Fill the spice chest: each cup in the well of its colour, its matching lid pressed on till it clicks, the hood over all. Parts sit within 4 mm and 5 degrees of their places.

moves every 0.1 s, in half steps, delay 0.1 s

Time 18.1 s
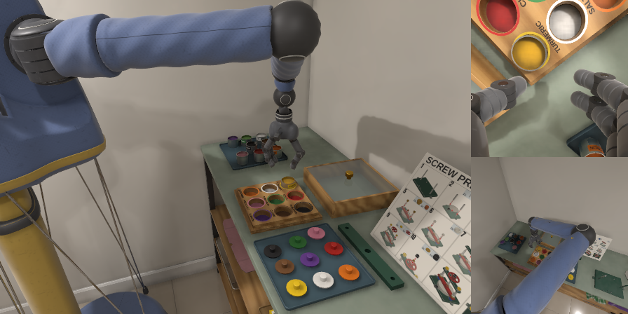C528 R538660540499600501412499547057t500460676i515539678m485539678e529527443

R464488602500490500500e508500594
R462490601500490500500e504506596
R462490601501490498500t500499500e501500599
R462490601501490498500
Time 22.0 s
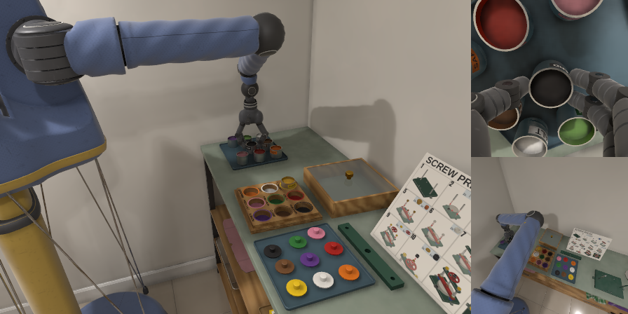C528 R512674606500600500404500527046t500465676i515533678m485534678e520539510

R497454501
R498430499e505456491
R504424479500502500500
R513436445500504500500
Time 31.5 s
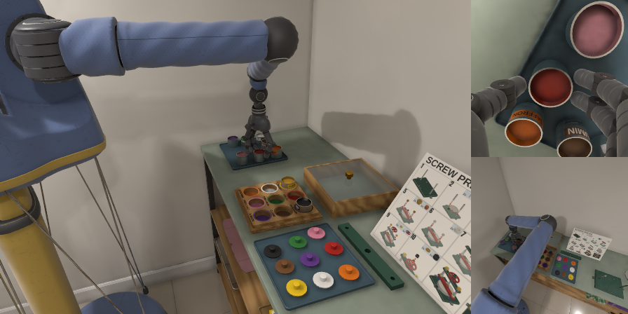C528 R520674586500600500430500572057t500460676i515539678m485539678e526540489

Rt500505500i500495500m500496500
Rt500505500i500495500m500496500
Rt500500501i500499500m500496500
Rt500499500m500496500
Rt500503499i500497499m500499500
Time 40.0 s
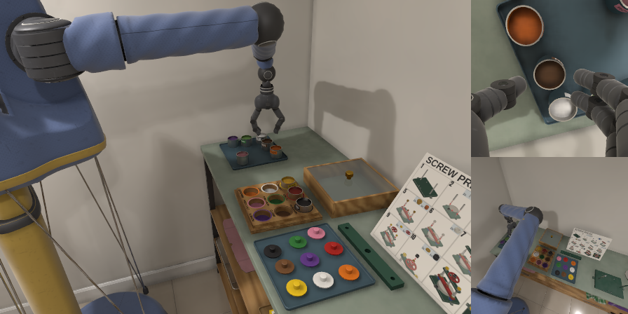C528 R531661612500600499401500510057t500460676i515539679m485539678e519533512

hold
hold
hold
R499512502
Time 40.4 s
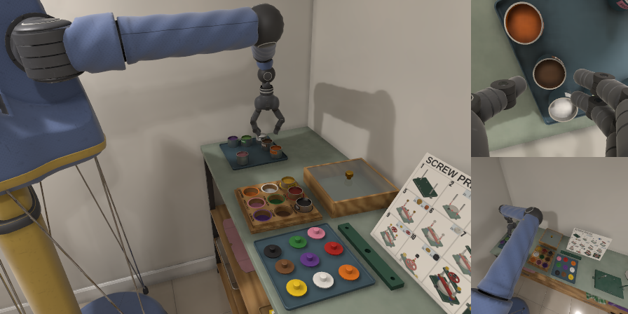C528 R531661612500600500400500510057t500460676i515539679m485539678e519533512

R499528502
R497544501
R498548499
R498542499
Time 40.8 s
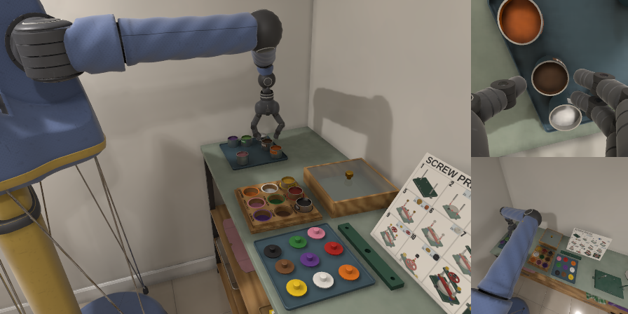C528 R531671612500600500400500510057t500460676i515539679m485539678e518539514

R497524501
R496510500
hold
hold
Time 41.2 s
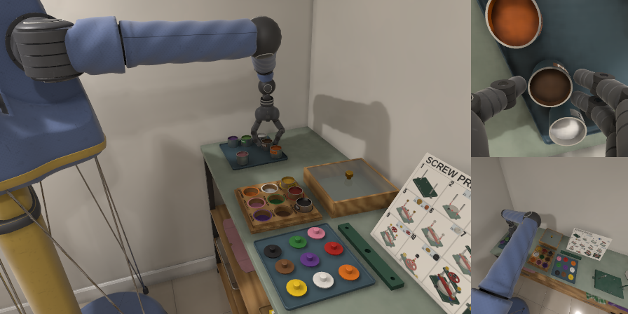C528 R531675612500600500400500510057t500460676i515539679m485539678e518542514

hold
Rt500504500i500495499m500496500
Rt500505500i500494499m500495500
Rt500505500i500494500m500495500
Rt500505500i500495500m500495500
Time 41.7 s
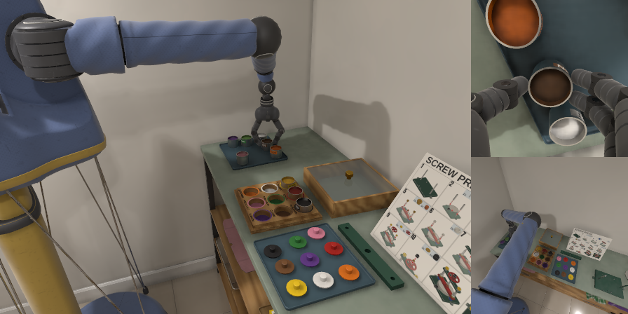C528 R531675612500600500400500510049t500464677i515535678m485535678e518542514

Rt500499500i500501500m500495500
Rt500499500i500501500m500495500
Rt500504499i500497499m500499499
Rt500509498i500493499m500497499
Rt500513497i500491498m500494498
hold
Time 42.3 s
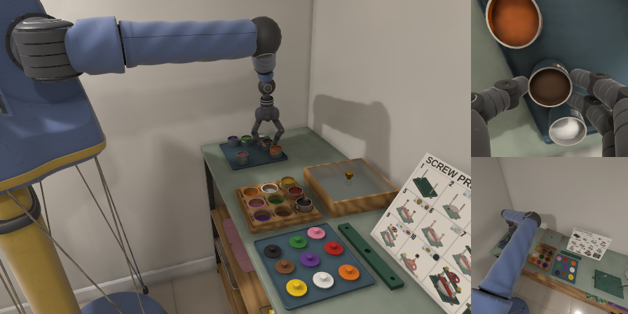C528 R531674612500600500400500510045t500465676i515534678m485532678e518542514

R497494501t500510498
R497482501m500493499
R498464499
R497440498e503468495
R496422491
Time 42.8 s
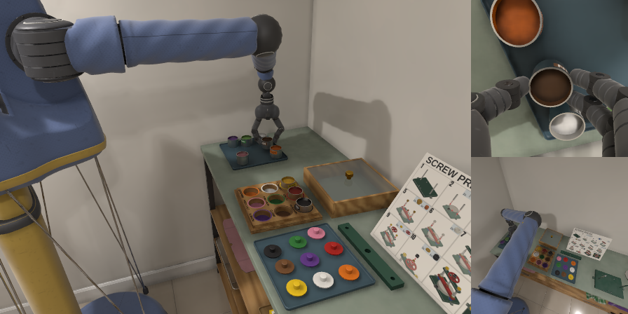C528 R531670612500600500401500510045t500466676i515534678m485532678e519537512

R497428458500506500500
R497450421500512500500
R499474398499516502500e528486407
R499488394499520502500e526492403
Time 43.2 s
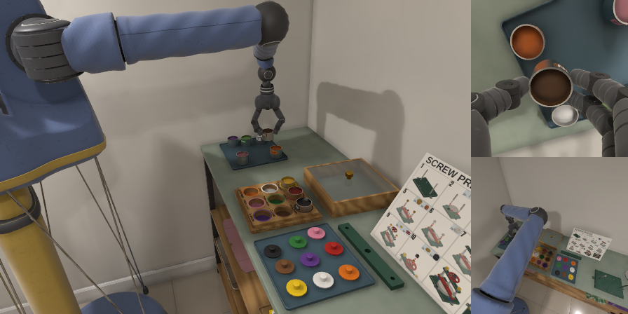C528 R531657600501600501401501516045t500466676i515534678m485532678e525530496

R499494394499522502500e522504399
R496496395499522502500e518506401
R496496395499524502500
R499494394499524502500
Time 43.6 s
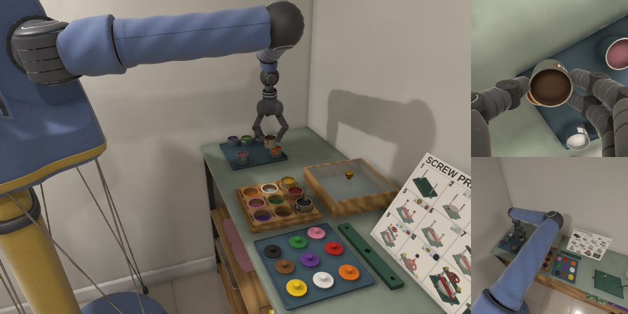C528 R532655577500600501405500532045t500466676i515534678m485532678e529529472

R497500390497522501500
R499494394500522500500
R498494396500522500500
R499494394499522502500
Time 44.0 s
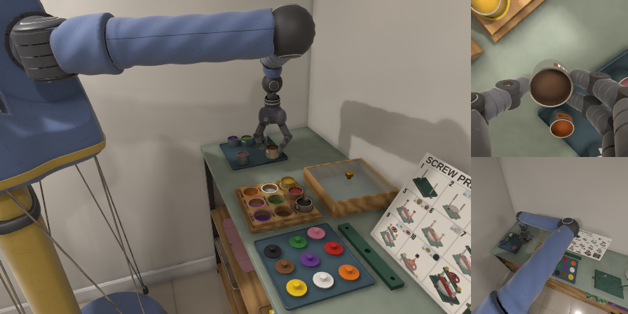C528 R533656553501600501412500548045t500466676i515534678m485532678e530531448

R498494396499524502500
R496494395497524501500e484492403
R497494393497522501500e479490403
R499494394499522502500e474500397
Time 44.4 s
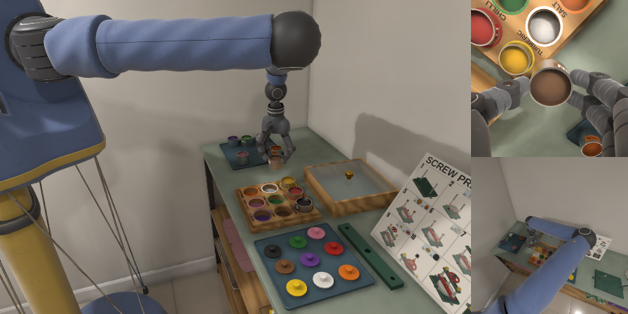C528 R533655529500600501422500563045t500466676i515534678m485532678e526530425

R499494394499522502500e469506397
R497496393500522500500e463506403
R497498393498522499500
R498502396497522501500
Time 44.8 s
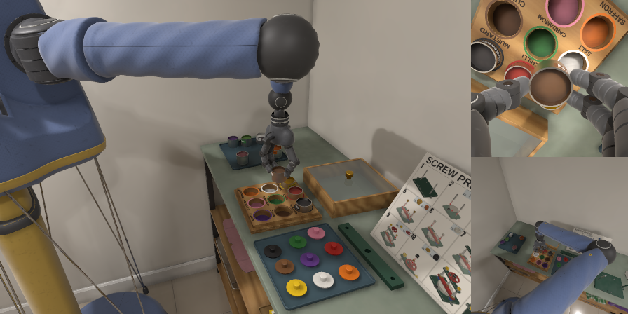C528 R534655505500600501434499575045t500466676i515534678m485532678e519531402

R497510405499518502500
R498518419500512500500
R497520444
R498518468498502499500
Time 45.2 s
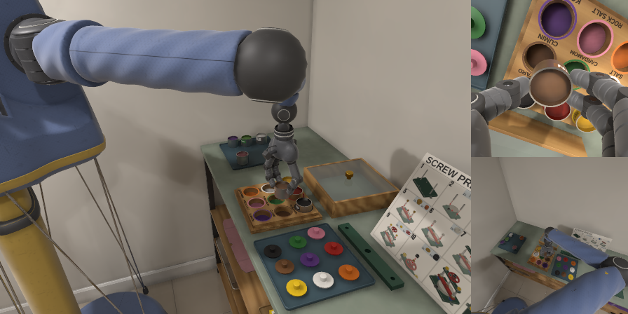C528 R534658486500600501444499583045t500466676i515534678m485532678e511534387

R498510487
hold
hold
hold
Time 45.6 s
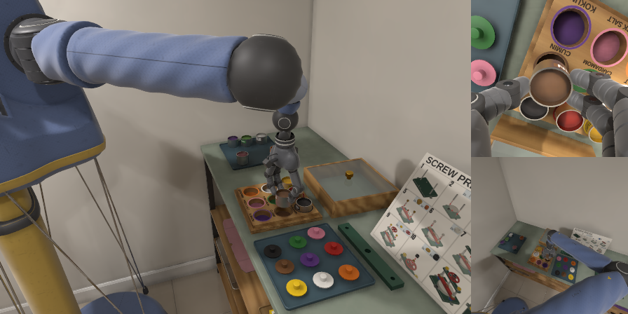C528 R534661483500600500444500583045t500466676i515534678m485532678e510534386

hold
R497510501
R496526502
R495532501502500501500e505506508
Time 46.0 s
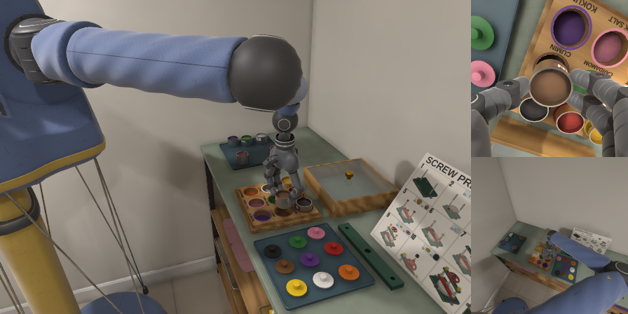C528 R534664483500600500444500583045t500466676i515534678m485532678e511535387

R497530501
R497522501
R496518500501500498500
R496516500
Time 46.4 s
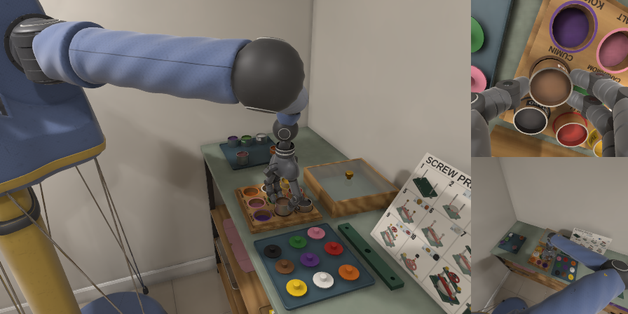C528 R534670483500600501444499583045t500466676i515534678m485532678e512536388

R496514500
R497512501
R497510501
R497504501
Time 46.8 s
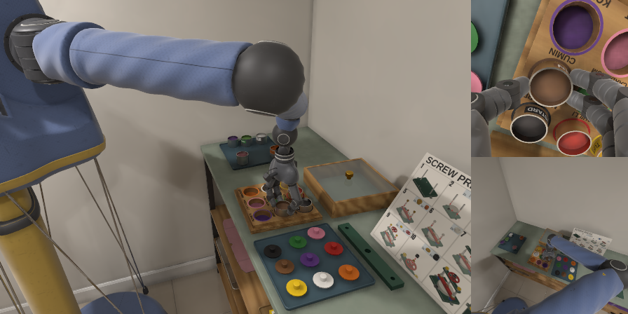C528 R534674483500600501444499583045t500466676i515534678m485532678e512538389

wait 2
Rt500507499i500494499m500494499
Rt500502500i500498500m500498500
Rt500499500i500501500m500501500
Rt500498500i500502500m500502500
Rt500497500i500503500m500503500
Rt500496500i500504500m500504500
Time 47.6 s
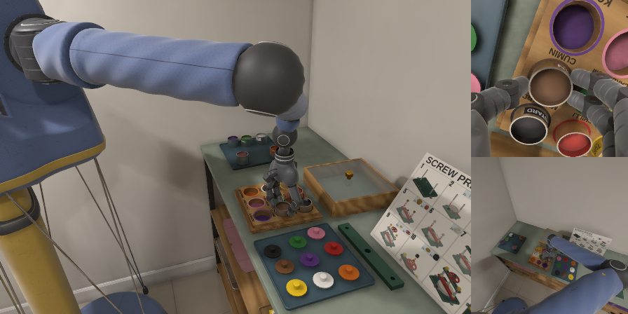C528 R534674483500600501444499583049t500463677i515536678m485534678e512538389

Rt500496500m500505500
hold
hold
hold
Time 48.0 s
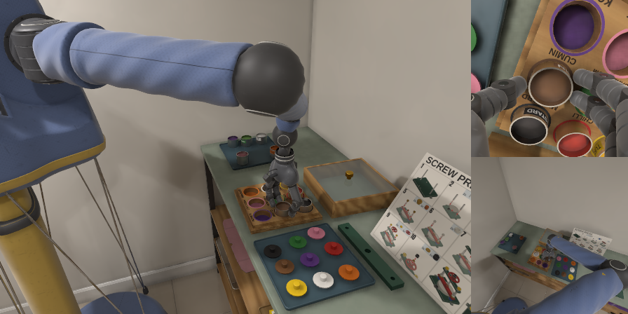C528 R534674483500600501444499583058t500459677i515539678m485539678e512538389

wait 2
R497494501
R497482501
R496468502
R494448517
R493436535
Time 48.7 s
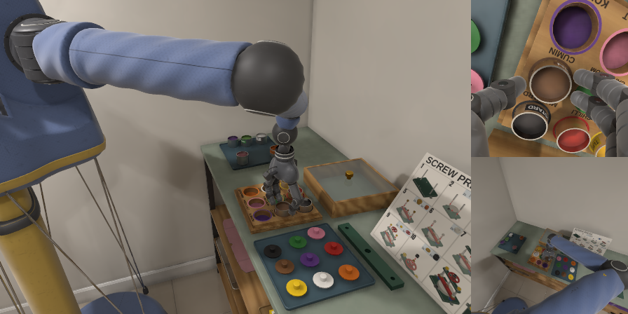C528 R534669483500600501444499583058t500459677i515539678m485539678e511536388

R487450564500502500500e527482544
R482472592499506502500e542486577
R482484606497508501500e549494593
R479492607498508499500e545500595
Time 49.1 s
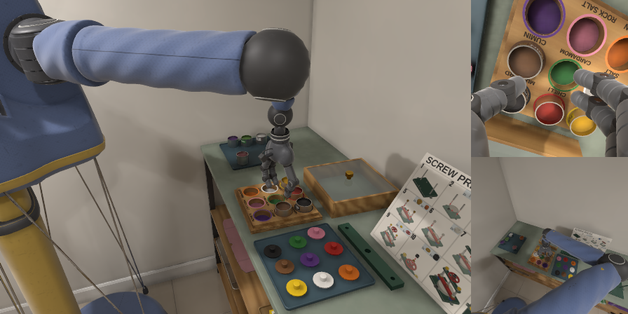C528 R531661499500600501446499584058t500459677i515539678m485539678e519533403

R477494603500508500500e538502591
R477492603502508501500e534504591
R480492602500508500500e529504598
R479492604500508500500e526502600
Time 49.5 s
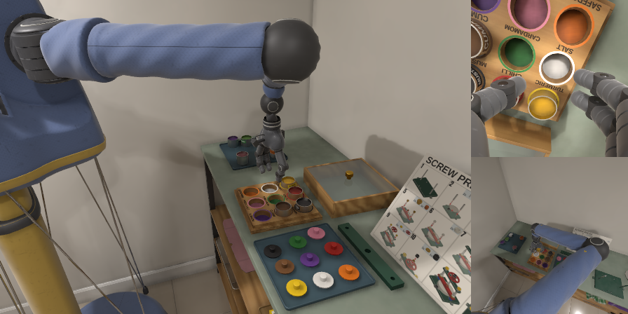C528 R526660522500600501452499588058t500459677i515539678m485539678e526533425

R478492606500508500500e522506598
R479494604501508498500e518508598
R479494604501508498500e513508597
R479492604500508500500e509504601
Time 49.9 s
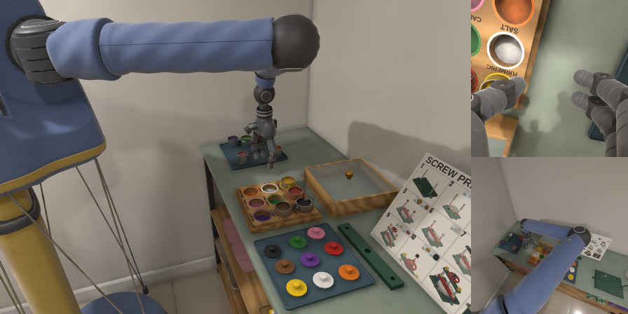C528 R522659545500600500458500591058t500459677i515539678m485539678e530534448

R479494604500508500500
R479490604503506499500
R480492602503506499500e498506595
R480494602500508500500e493504604
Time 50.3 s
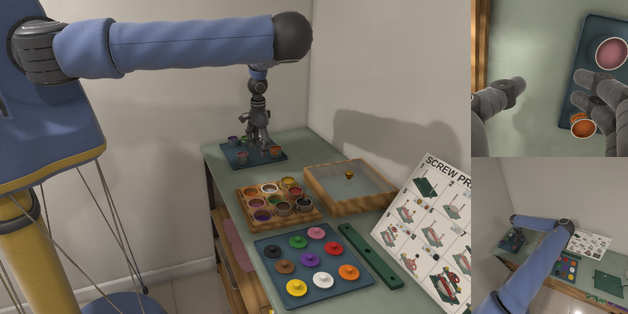C528 R518658568500600500463500593058t500459677i515539678m485539678e530534471

R478492606500508500500e489510603
R478494606501508498500e484506600
R480492602501508498500e479480604
R480492602501508498500e473478605
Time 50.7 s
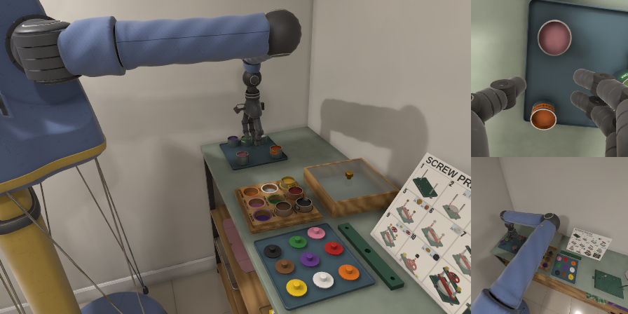C528 R513657592500600500469500595058t500459677i515539678m485539678e525533494

R479496604501508498500e471498602
R478500601501508498500e467512597
R480508594501506498500e466522590
R483516581e468524579
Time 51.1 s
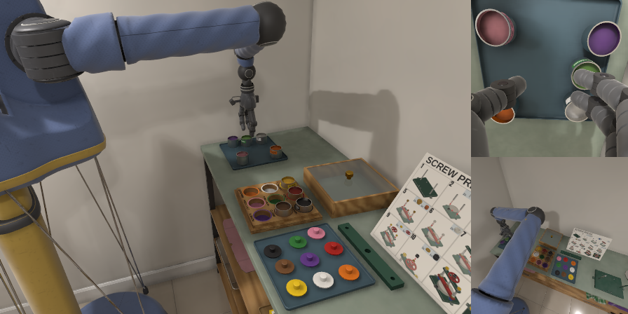C528 R509657614500600500474500597058t500459677i515539678m485539678e518533516

R488520554e474524554
R493518531e483518532
R495510511503502499500e494514510
hold
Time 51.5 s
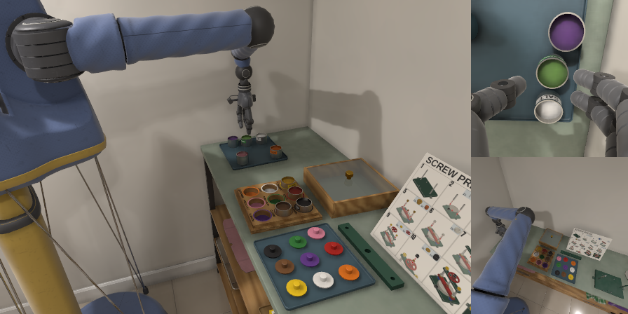C528 R507662625500600500475500597058t500459677i515539678m485539678e514537524

hold
hold
R497512501
R497526501
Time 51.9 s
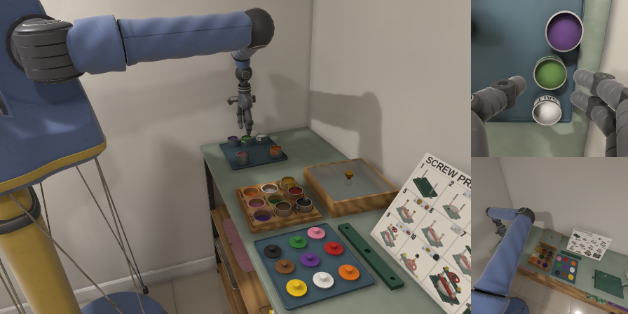C528 R507662625500600500476500597058t500459677i515539678m485539678e514538524

R497540501
R497544501
R497538501
R496524500
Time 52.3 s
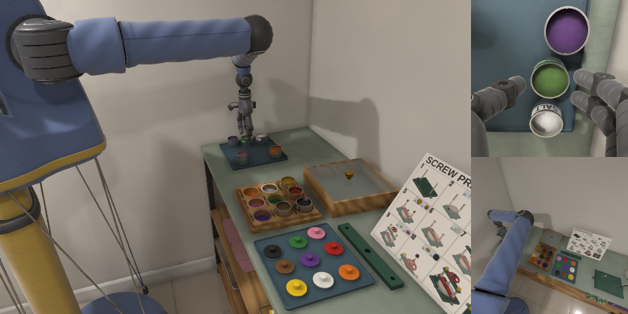C528 R507672625500600500476500597058t500459677i515539678m485539678e513544525

R497508501
hold
hold
Rt500504500i500496500m500495500
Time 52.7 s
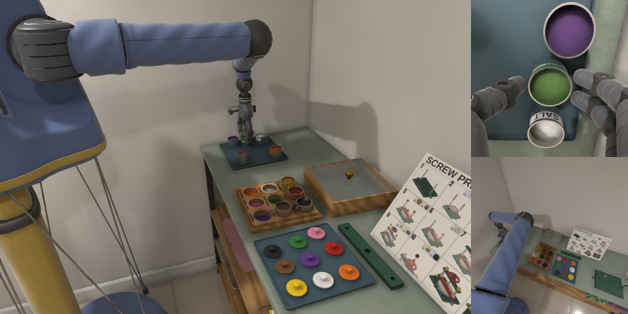C528 R507674625500600500476500597058t500459677i515539678m485539678e513545525

Rt500505500i500495500
Rt500505500i500495500m500494500
Rt500505500i500495500m500494500
Rt500501500i500495500m500499500
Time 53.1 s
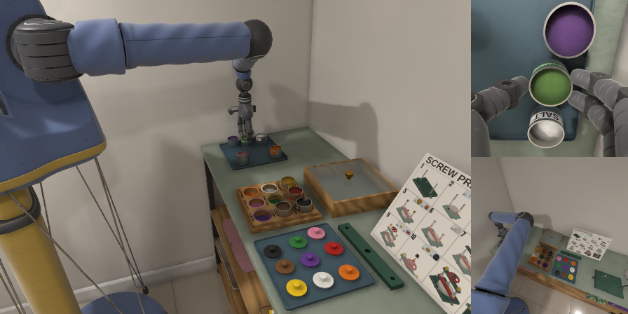C528 R507674625500600500476500597048t500464677i515534679m485534679e513545525

Rt500503499i500498499m500498499
Rt500507498i500496498m500495498
Rt500511497i500493498m500492498
hold
R497482501t500510498
R497466501e500478504
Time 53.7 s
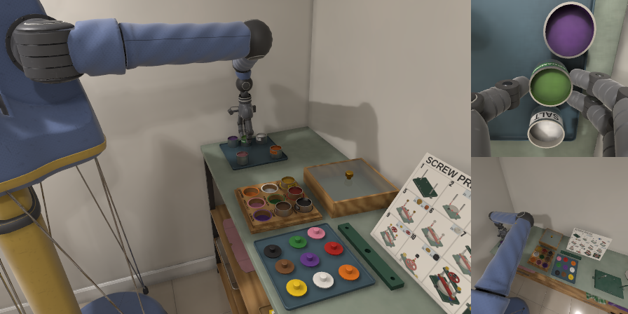C528 R507674625500600500476500597046t500465676i515533678m485533678e513544525

R497440498
R498422492500498500500
R503430460500494500500
R510448426497490501500
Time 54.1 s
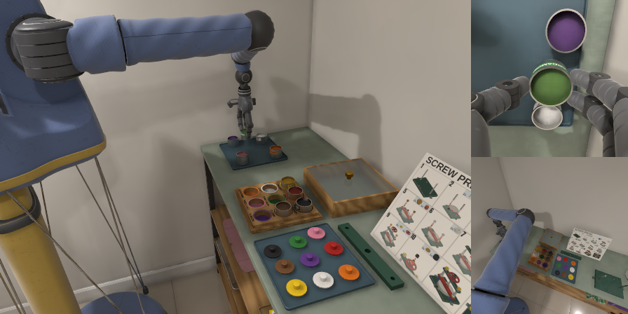C528 R507661623500600501475499597046t500465676i515533678m485533678e516535519

R513472405499486502500e534476418
R515488399499482502500e535480411
R515496394499480502500e529486410
R514498396498480499500
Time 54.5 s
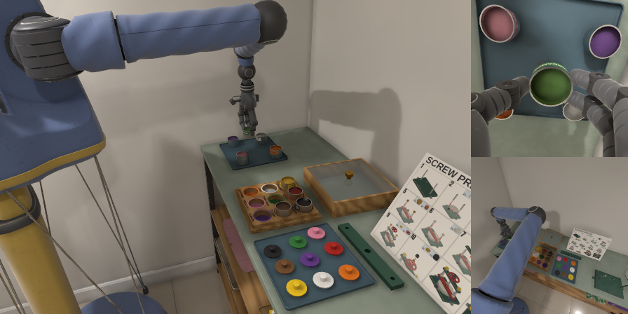C528 R511656602500600501463499593046t500465676i515533678m485533678e524529499

R516494397498480499500
R514494396499480502500
R514496396499480502500e514492408
R516496397497478501500e511486408
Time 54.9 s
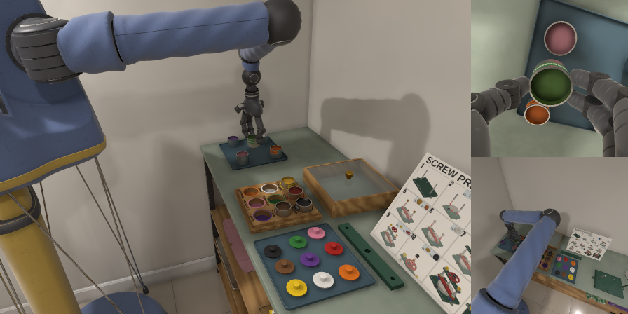C528 R515656579500600501450499586046t500465676i515533678m485533678e529527477

R515494399497478501500e508490406
R515494399500480500500e504492402
R514496396500480500500
R516494397498480499500
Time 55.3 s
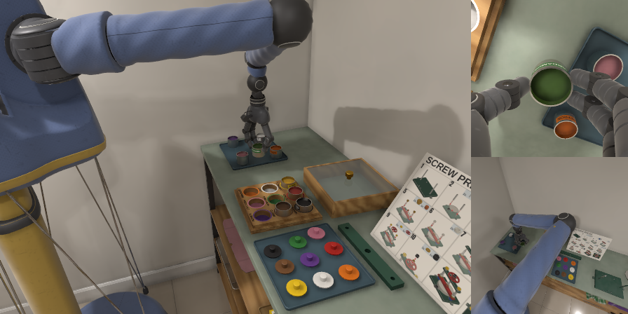C528 R520655557500600501436499577046t500465676i515533678m485533678e530524455

R513496398497480501500
R513496398497480501500e488496404
R516496397500480500500e483492401
R516494397500480500500
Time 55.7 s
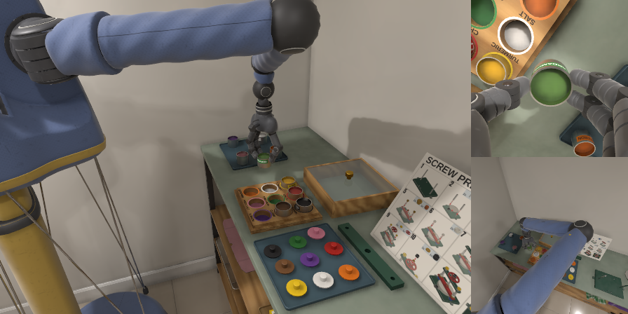C528 R524655534500600500425500566046t500465676i515533678m485533678e528523433

R514496396497480501500
R515502399497482501500
R513510410498486499500
R510518422498490499500
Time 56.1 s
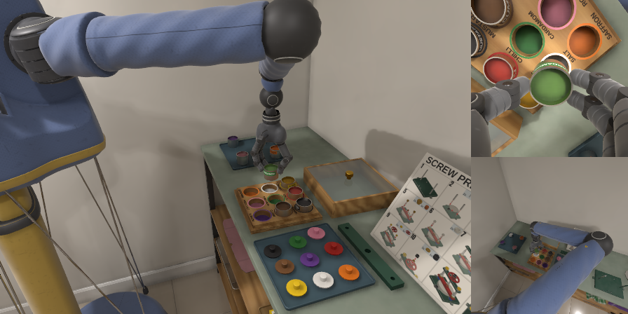C528 R528656511500600500416500554046t500465676i515533678m485533678e522525411

R507520446500494500500e482512456
R503518472500498500500e490506478
R500510488
hold
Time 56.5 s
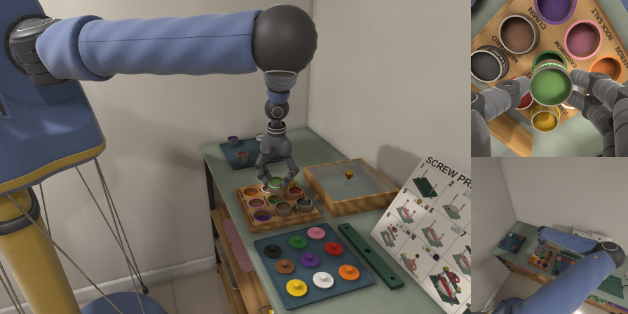C528 R530660501500600500414500551046t500465676i515533678m485533678e520526405

hold
hold
R496510502
R496524502e503526507
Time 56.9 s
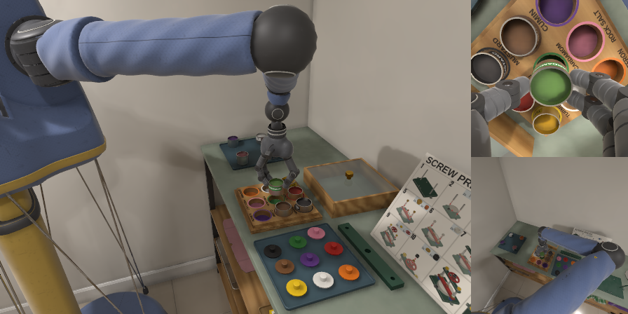C528 R530661501500600500414500551046t500465676i515533678m485533678e520527405

R496530502e502538501
R497530501e500534496
R497524501e501518498
R496518500
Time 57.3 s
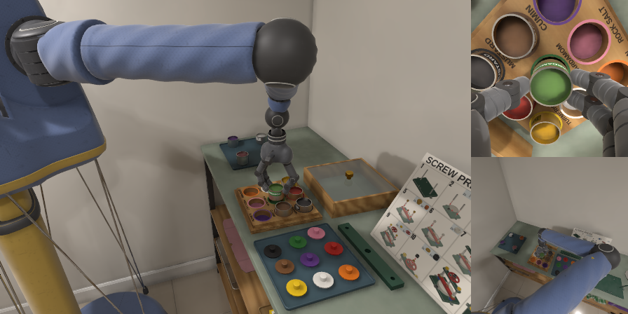C528 R530668501500600500414500551046t500465676i515533678m485533678e520533406

R496514500
R497514501
R497512501
R497510501
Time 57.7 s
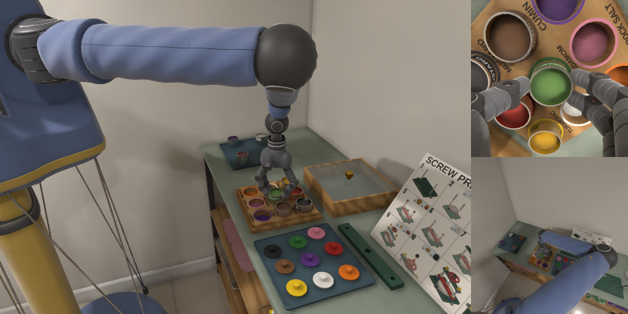C528 R530672501500600500414500551046t500465676i515533678m485533678e521534407

R497504501
hold
hold
Rt500505499i500496499m500496499
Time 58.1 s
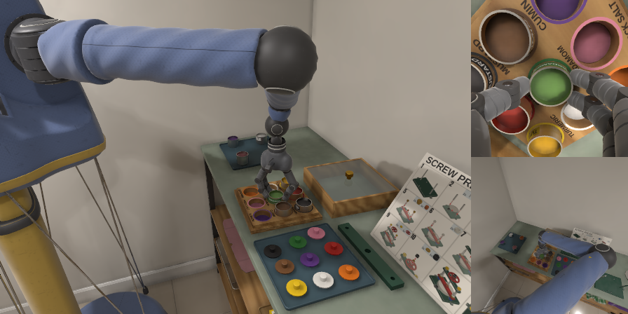C528 R530674501500600500414500551046t500465677i515534678m485533678e521535407

Rt500500499i500499500m500499500
Rt500499500i500502500m500502500
Rt500498500i500503500m500503500
Rt500497500i500504500m500504500
Rt500496500i500504500m500504500
Rt500497500
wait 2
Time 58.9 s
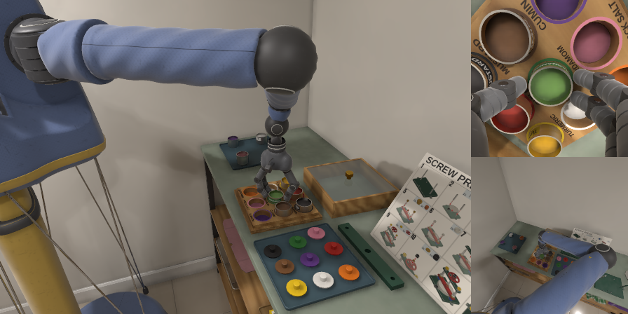C528 R530673501500600500414500551057t500460676i515539678m485539678e521535407

hold
R497490501
R497476501
R494458506
R490440520
R484442546500498500500
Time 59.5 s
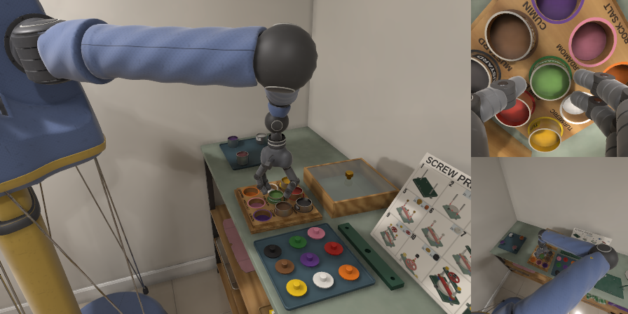C528 R529667502500600500414500551057t500459676i515539678m485539678e520532406

R475460576500494500500e523484566
R469480596499492502500e531490591
R468488602497492501500e531492599
R467492600500492500500e525496597
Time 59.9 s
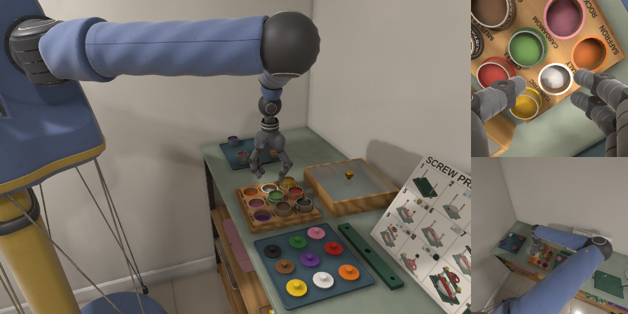C528 R524660519500600500412500547057t500459676i515539678m485539678e526529425

R466494599500492500500
R467492597500492500500
R466492599501490498500
R466492601503490499500e508500598
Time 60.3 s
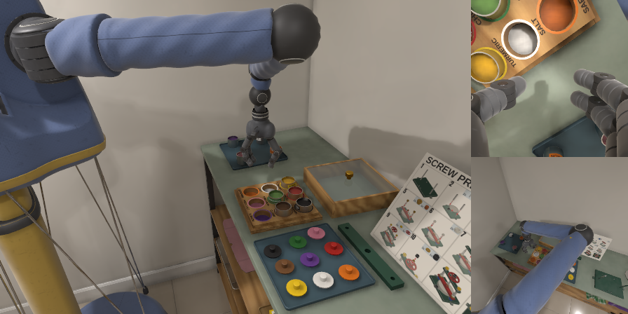C528 R517659541500600499409500542057t500459676i515539678m485539678e530529447

R467492600502492501500e504498596
R467492600500492500500e502500597
R467494600501490498500e497506597
R466492601501490498500e494508595
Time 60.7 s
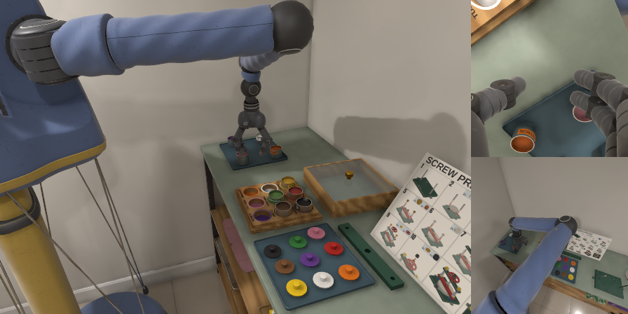C528 R510658563500600499406500535057t500459676i515539678m485539678e530528470

R466492599500492500500e489506599
R467490600500492500500e487502595
R467494600503492499500e482504595
R467496597501492498500
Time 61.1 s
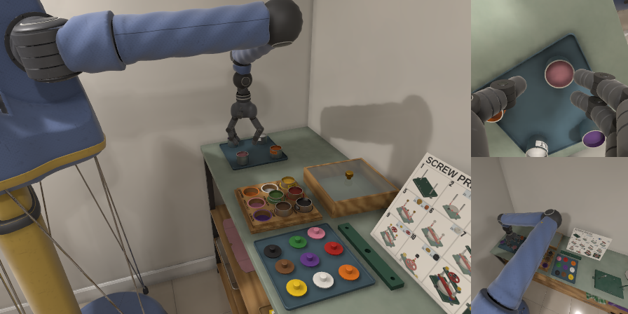C528 R503657585500600499404500529057t500459676i515539678m485539678e526529492

R469490601501490498500
R466498599500490500500
R467496600503492499500e466506590
R469504593503492499500
